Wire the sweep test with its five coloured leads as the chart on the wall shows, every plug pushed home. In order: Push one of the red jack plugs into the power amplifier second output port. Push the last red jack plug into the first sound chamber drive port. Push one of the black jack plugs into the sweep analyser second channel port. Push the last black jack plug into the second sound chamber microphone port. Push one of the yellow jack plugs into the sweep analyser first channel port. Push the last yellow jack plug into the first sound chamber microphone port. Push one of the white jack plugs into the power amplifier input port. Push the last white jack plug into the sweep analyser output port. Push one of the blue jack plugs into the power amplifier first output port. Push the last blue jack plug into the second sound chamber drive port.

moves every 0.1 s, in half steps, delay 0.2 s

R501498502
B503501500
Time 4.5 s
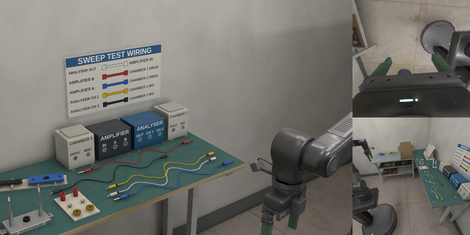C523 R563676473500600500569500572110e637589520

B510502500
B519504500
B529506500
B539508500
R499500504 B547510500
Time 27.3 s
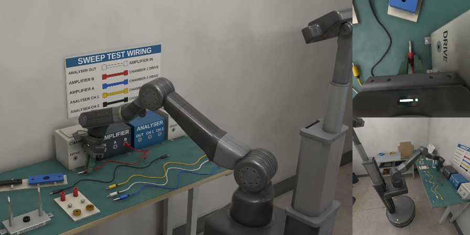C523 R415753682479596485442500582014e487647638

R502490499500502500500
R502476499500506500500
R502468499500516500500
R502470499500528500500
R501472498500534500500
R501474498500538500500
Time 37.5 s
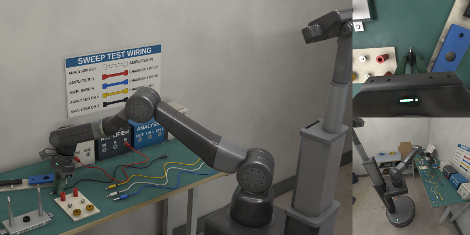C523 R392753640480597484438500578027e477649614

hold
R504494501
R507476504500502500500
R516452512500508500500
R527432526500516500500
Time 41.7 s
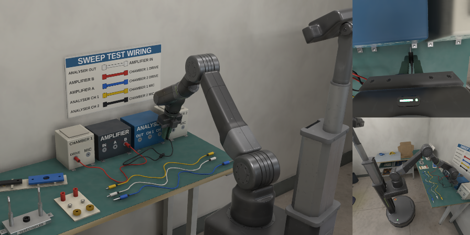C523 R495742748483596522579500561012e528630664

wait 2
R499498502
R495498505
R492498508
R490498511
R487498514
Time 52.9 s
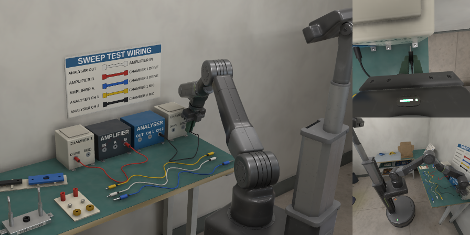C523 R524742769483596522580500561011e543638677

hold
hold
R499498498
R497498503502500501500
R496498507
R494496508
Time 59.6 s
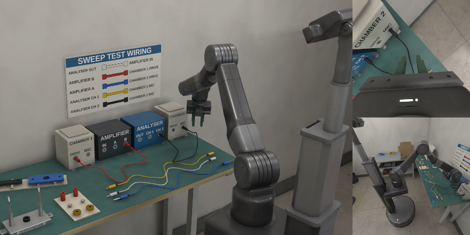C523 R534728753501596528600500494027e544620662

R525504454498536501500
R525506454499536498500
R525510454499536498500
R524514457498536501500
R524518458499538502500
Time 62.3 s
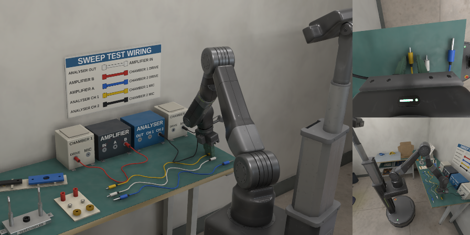C523 R548753728521597515560500420027e541623664

hold
hold
hold
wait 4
R499488498500498500500
R498470499500494500500
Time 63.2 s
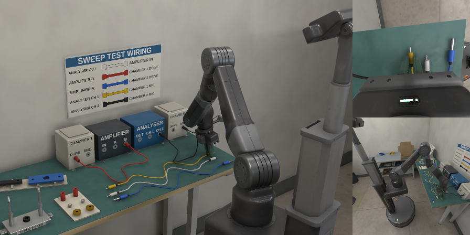C523 R548753728521597515560500420012e541623664

R493454498500486500500
R491446498500474500500
R487442499500468500500
R480440501500464500500
R467448500502464499500
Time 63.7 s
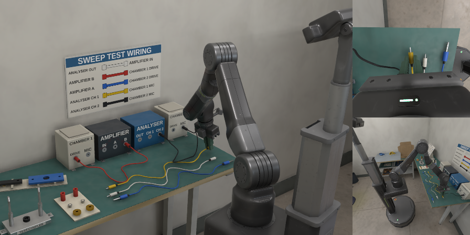C523 R547745728519597517568500427012e543617659

R455458503502464499500
R445470504500464500500
R441480505500464500500
R439488504500464500500
R439494504501464502500
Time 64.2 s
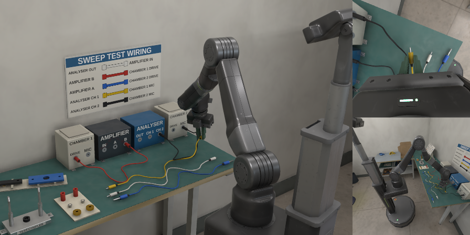C523 R535732730512596524590500457012e542611652

R439498506501464502500
R439502506500464500500
R437504504502464499500
R437504504502464501500
R439504504501464502500
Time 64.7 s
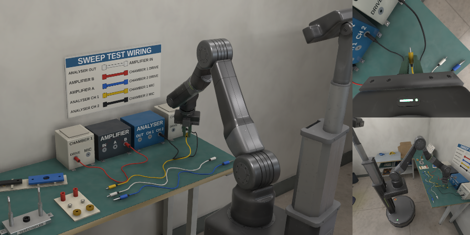C523 R518732732503596526599500490012e537613650

R439504506500464500500
R437506506500464500500
R437504506501464502500
R439506506501464502500
R442510507502464499500
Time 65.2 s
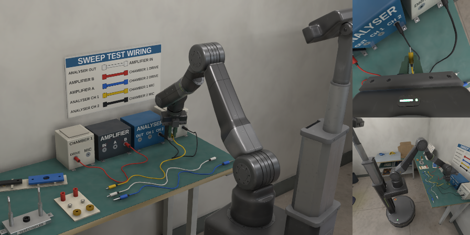C523 R501733734494596526597500524012e530617652

R445516512502464499500
R451526517501466502500
R464528520501470502500
R478528518500480500500
R488518511500488500500
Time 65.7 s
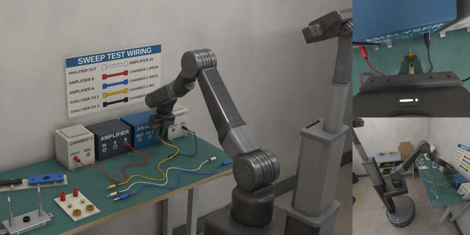C523 R486739737485596523584500554012e524624655

R495508503
hold
hold
hold
hold
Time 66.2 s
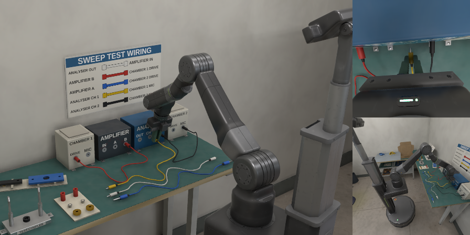C523 R484742740483596522579500561012e522629659

R499498502
R496498507
R492498510
R490498511
R489498513
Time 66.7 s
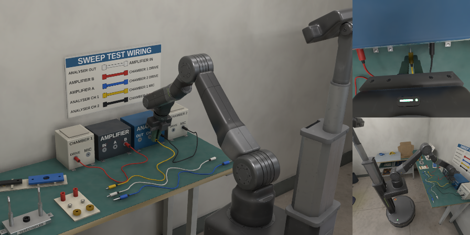C523 R483742741483596522579500561012e522629659

R486498516
R485498521
R485496521
R486498518
R490498515
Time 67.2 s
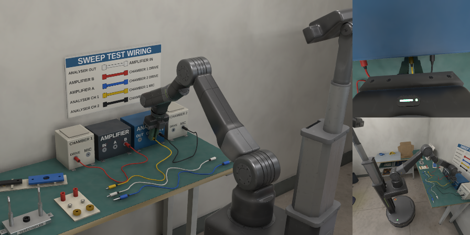C523 R480742744484597521579500561012e520633661

R492498510
R497498505
R500498500
R503498497
hold
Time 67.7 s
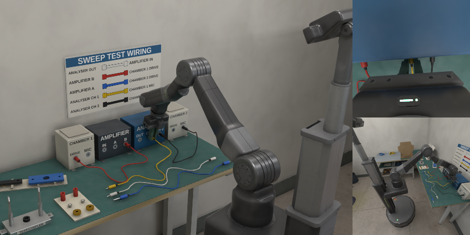C523 R480742744484597521579500561012e520634662

R503496497
hold
hold
R503496497502500499516
hold
hold
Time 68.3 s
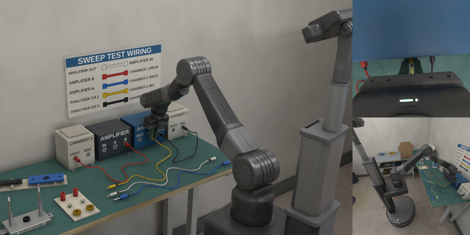C523 R480742744483596522579500561012e520633661

hold
hold
hold
R500488494
R505466486500498500500
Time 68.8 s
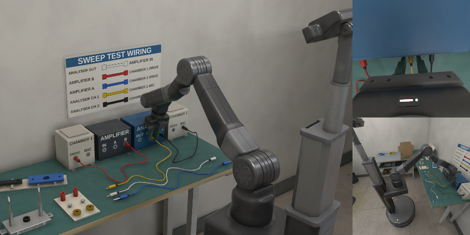C523 R481742744483596522579500561028e520632661

R502452468500488500500
R492450446500474500500
R479462429498466501500
R472476418498462501500
R467490416500462500500
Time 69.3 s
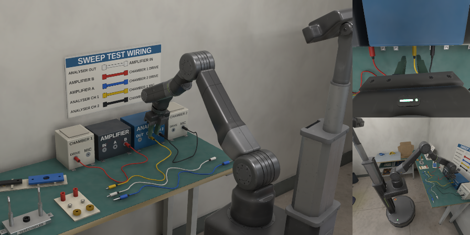C523 R480734738481596521573500568028e523625655

R465496414500462500500
R465500414499462498500
R465500414500460500500
R465502414498460501500
R465500416498462501500
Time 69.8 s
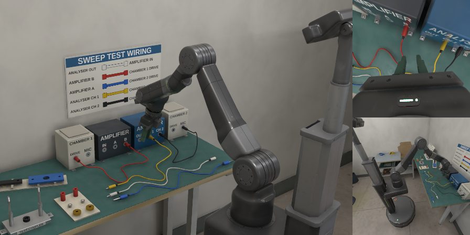C523 R472731715476596513544499590028e521616644

R465500416499462498500
R465500414500462500500
R465500414500462500500
R465500416500462500500
R465500416499460498500
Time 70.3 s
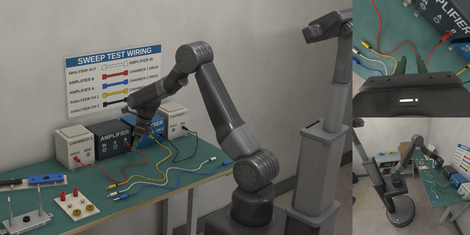C523 R462731692473596503509500600028e518612635

R465502416500460500500
R465506416498462501500
R465512416498462501500
R467522422500462500500
R470534427500462500500
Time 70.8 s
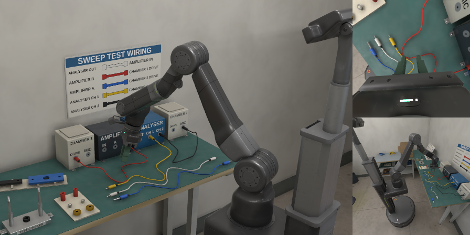C523 R452732669475596493472500596028e513611625

R478540442500468500500
R485540460500476500500
R492528479500486500500
R498512492
hold
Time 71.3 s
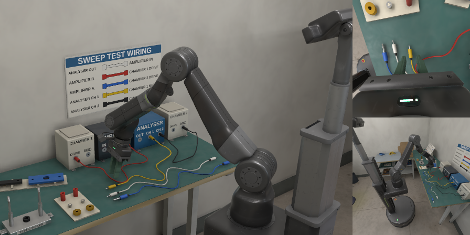C523 R445742652479597486444500583028e505615621

hold
hold
hold
R504500501
hold
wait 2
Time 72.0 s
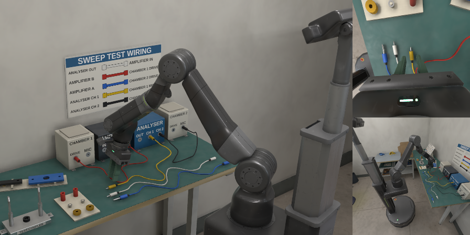C523 R444743652479597485442500582028e504616621

R502510501500498500500
R502522501
R500532500
R502534499
R502528499
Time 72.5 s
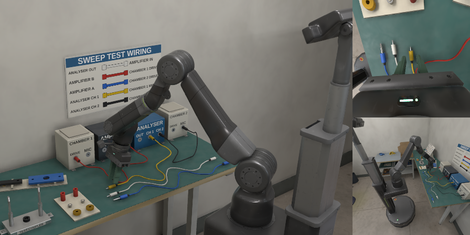C523 R444747652479597485442500581028e503618622

R502520499
R502510499
R502502499
hold
R502498499500500500472
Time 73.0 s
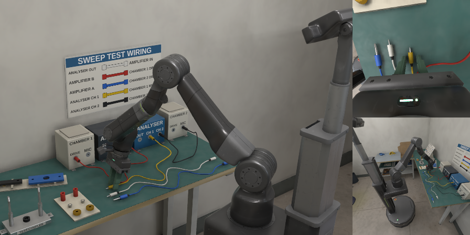C523 R444753652479597485442500581028e499622623

hold
hold
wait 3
R502496499
R501480502500504500500
R499464502500510500500
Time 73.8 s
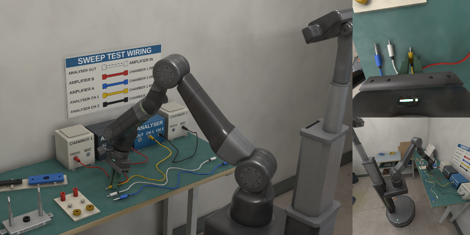C523 R444753652479597485442500581012e499622623

R499454504501522502500
R498454507501532502500
R493454514498538501500
R489458520498538501500
R484464527500538500500
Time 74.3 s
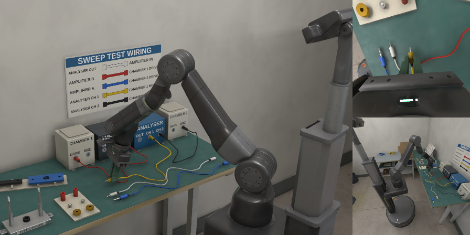C523 R444744653476597489455499589012e504616621

R481470530500538500500
R478476535501538502500
R479482539501538502500
R477488539500538500500
R475492540500538500500
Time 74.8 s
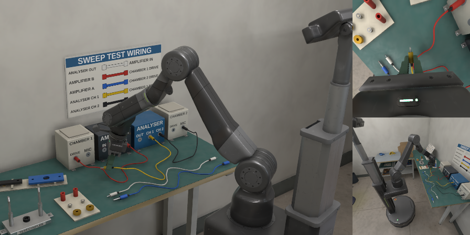C523 R439735660474596497489500599012e506614620

R475496540502540499500
R478496541502540501500
R477498539501538502500
R477502539501538502500
R475504540501538502500
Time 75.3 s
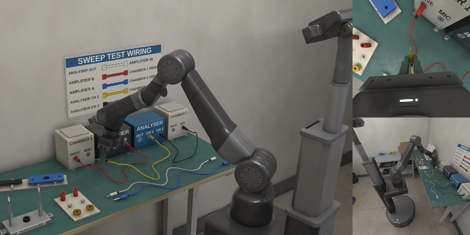C523 R432734671474596507526500597012e503618622

R475504540500538500500
R475508540500538500500
R477514537501538502500
R480520534502538501500
R481522532502536499500
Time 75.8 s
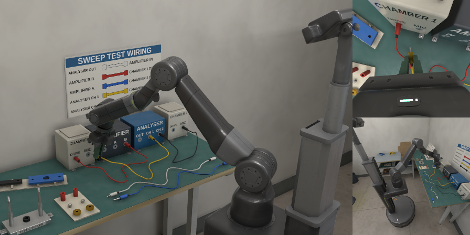C523 R425735682478596515558500581012e497625626

R484522525500528500500
R490520517501518502500
R496512509
hold
hold
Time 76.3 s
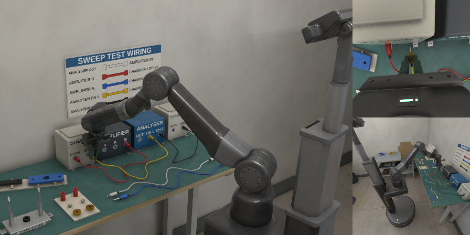C523 R420742690483596522579500561012e491635629

hold
R499498502502500501500
R496498507
R494498510502500501500
R495498512
R491498515
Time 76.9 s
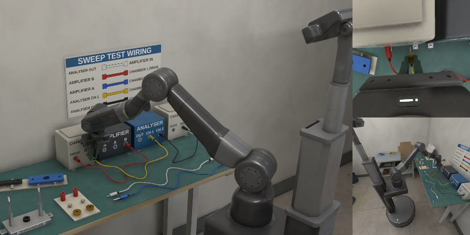C523 R419742691482596523579500561012e490636629

R488498518
R485496522
R485496522
R485496521
hold
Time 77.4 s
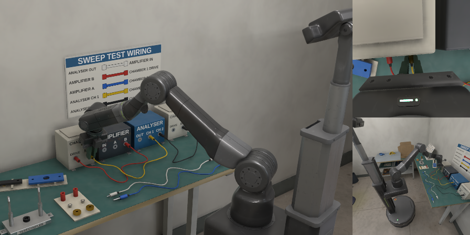C523 R416742694483596523579499561012e488640631

R493496512
R498496507
R501496502
R504496499
R504496499
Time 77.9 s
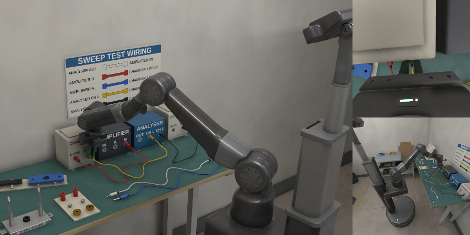C523 R416742695484596522579500561012e488640632

hold
hold
R504496499502500501516
hold
hold
hold
